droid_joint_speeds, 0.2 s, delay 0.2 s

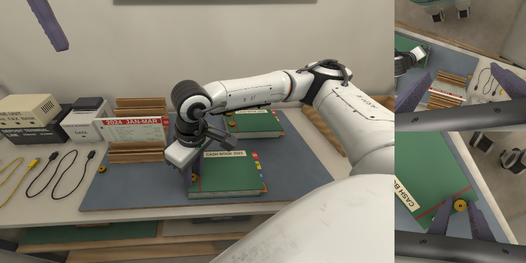R joints 87 44 -87 125 -92 92 -123, 356 -149 83, 0 0 -100, -39 92 0, 34. L joints 157 10 -121 71 -25 104 -130, 368 63 457, 0 0 -100, 0 100 0, 128. Torso joints 380. Base. Head -30 43. Camera 142 -41 494, 63 -36 -69, -50 -87 0

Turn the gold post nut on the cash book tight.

[0.00, 0.00, 0.00, 0.00, 0.00, 0.00, -0.21, 1.00, 0.00, 0.00, 0.00, 0.00, 0.00, 0.00, 0.00, 0.00, 0.000, 0.000, 0.000, 0.00, 0.00, 0.00]
